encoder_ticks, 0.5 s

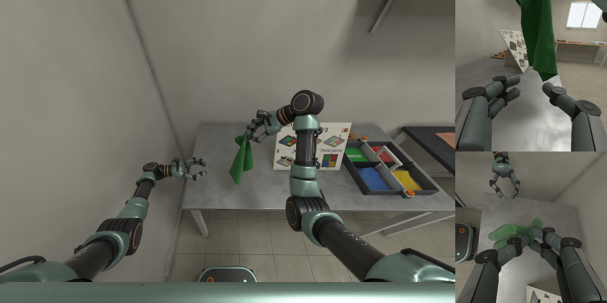R joints 37 -1 100 37 -111 16, 593 -93 1191, 28 59 -76, 94 -1 34, 0, tips 0 -10 146, 12 7 148, -12 3 147. L joints 25 12 48 96 -87 -16, 566 122 990, 17 -98 -10, -99 -17 0, 32, tips 0 25 145, 12 -24 146, -12 -24 147. Torso joints 851. Base. Head 0 49. Camera 133 0 1610, 66 0 -75, 0 -100 0
2464,2031,3190,2473,782,2234,0,0,-10,146,12,7,148,-12,3,147,2337,2183,2596,3138,1059,1871,32,0,25,145,12,-24,146,-12,-24,147,851,0,0,2048,2048,2601

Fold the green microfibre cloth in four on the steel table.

2465,2031,3190,2473,782,2235,0,0,0,141,12,-3,144,-12,-6,143,2337,2183,2596,3138,1059,1871,32,0,25,145,12,-24,146,-12,-24,147,851,0,0,2048,2048,2602
